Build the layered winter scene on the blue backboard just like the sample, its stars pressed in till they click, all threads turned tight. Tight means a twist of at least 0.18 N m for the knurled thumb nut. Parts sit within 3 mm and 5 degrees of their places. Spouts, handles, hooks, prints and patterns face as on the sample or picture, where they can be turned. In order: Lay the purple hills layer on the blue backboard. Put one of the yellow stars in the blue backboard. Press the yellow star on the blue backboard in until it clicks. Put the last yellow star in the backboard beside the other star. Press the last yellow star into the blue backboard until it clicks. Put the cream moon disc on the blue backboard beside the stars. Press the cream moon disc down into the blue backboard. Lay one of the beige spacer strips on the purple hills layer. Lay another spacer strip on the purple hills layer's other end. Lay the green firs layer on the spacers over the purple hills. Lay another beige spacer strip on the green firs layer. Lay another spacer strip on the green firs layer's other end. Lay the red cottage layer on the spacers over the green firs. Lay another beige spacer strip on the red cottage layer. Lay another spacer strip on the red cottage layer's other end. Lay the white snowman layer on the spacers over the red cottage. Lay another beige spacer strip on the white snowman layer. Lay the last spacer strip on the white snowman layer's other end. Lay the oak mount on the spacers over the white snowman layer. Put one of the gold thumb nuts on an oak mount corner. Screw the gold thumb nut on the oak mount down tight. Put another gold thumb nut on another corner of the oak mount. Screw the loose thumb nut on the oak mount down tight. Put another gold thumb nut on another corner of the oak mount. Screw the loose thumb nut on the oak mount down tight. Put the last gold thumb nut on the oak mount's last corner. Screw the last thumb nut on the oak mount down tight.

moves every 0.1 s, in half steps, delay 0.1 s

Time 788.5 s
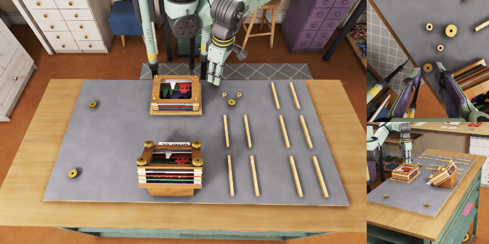C558 R527646391500600500447500415034e581600462

R498528501
R497530499
R499526498
R500518500
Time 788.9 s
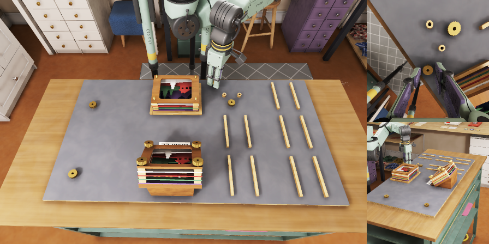C558 R527651391500600500447500415034e582602462

hold
R500502500
R500500500500500500485
hold
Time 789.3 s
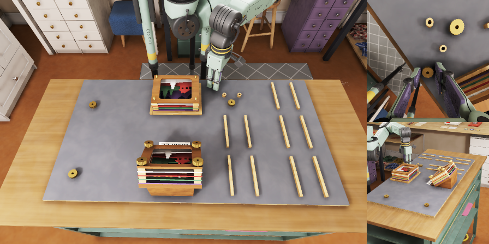C558 R527653391500600500447500415034e582603462

hold
hold
hold
hold
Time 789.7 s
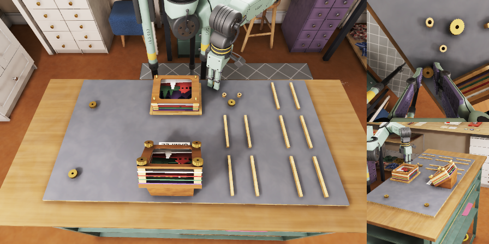C558 R527653391500600500447500415024e582603462

R500500500500500500494
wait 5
R500488500
R500474500500496500500
R496450498500482500500
R491430496500470500500
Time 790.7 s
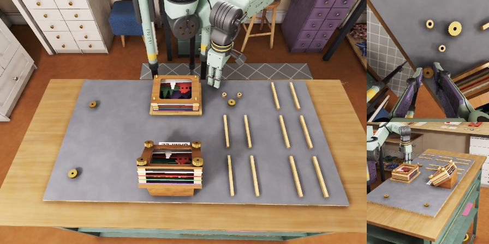C558 R527649391500600500449500414024e582601462

R478418495500460500500e477438491
R464418492501454502500e486454466
R445442485501456502500e497474436
R433470481501460502500e498482418
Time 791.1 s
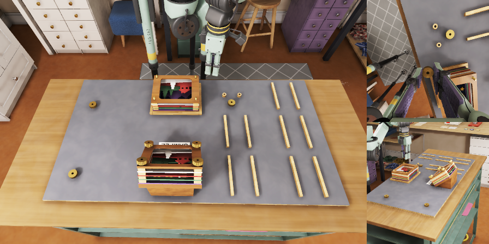C558 R521633390500600500476500403024e578590459

R433492484500468500500e496486419
R446506487500478500500e499496435
R469514492e504512455
R488516496e509522473
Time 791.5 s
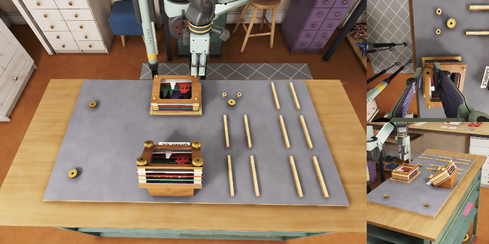C558 R508631387500600500497500400024e577587443

R498512501e509520487
hold
R500500500
hold
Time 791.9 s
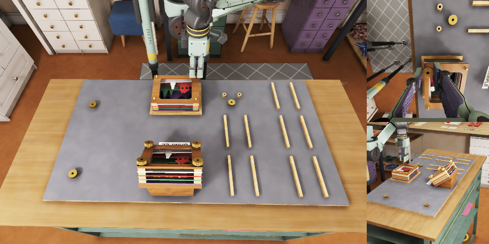C558 R508633387500600500497500400024e579590440

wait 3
R500502500
R500504500
R500506500
R500508500
R500508500
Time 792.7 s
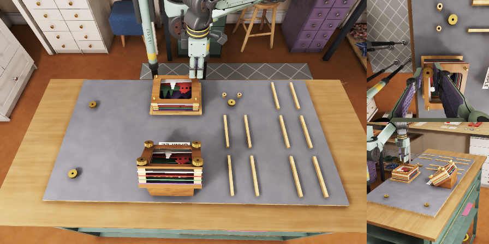C558 R507634387500600500497500400024e579590440

R500508500
R500510500
R500510500
R500508500
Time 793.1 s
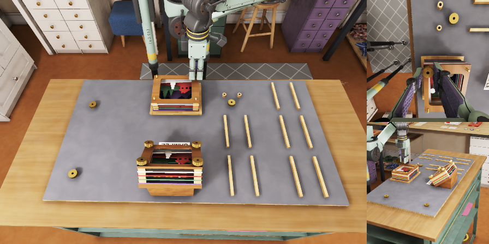C558 R507636387500600500497500400024e579591440

hold
R500502500
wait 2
R500502500500546500500
R500502500500592500500
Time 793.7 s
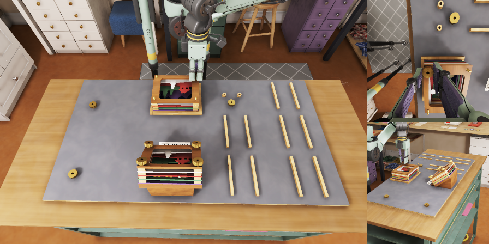C558 R507637387500600500497500400024e579591440

R500502500500614500500e513546465
R500502500500616500500e504516488
R500502500500618500500e501500502
R500502500500616500500e500498504
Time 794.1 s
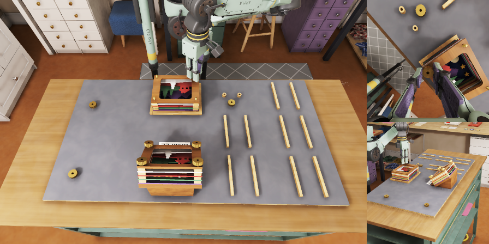C558 R507637387500600500430500429024e581599434

R500502500500614500500e499498503
R500502500501618502500e501502502
R500502500501618502500e500502500
R500502500500614500500e502502499
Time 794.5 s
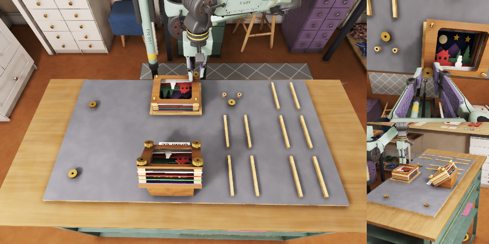C558 R508637387500600500400500506024e581599434

R499502498498618501500e499496503
R499502498500618500500e500494504
R499502498500614500500e502502499
R499502498501614502500e502508496
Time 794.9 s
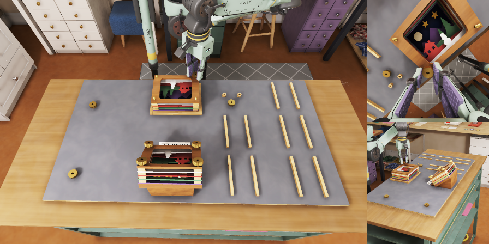C558 R508637387500600500438500579024e581598434

R500502500501616502500e502508496
R499502498498616501500e502508496
R499502498498618501500e500500500
R499502498500614500500e501496502
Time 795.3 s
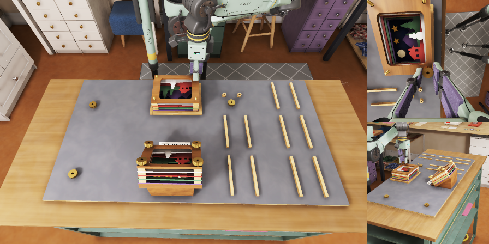C558 R508637387500600500518500598024e581599433

R499502498500616500500e501498502
R500502500500616500500e501500502
R500502500498614501500e499500503
R500502500500616500500e500500500
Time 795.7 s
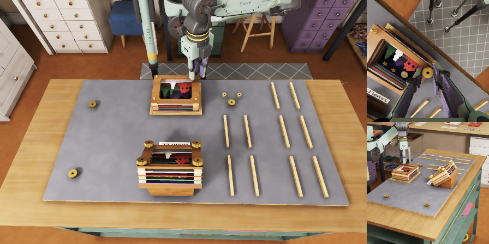C558 R508637387500600501586500552024e581599433

R500502500500614500500e501504497
R500502500501614502500e504518488
R500502500501616502500e508546464
R500502500500608500510
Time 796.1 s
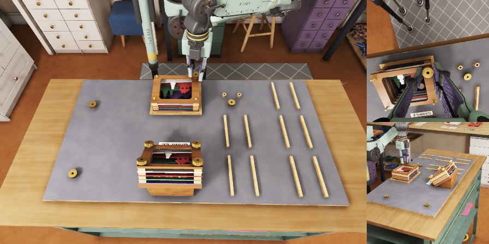C558 R508637387500600500595500470024e581600432

R500502500500570500508
hold
R500500500501504502500
hold
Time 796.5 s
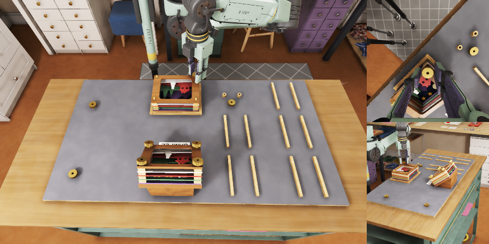C558 R508637387500600500568500427032e582609425

hold
hold
R498500501499452498500e501464531
R498500501499406498500e494428558
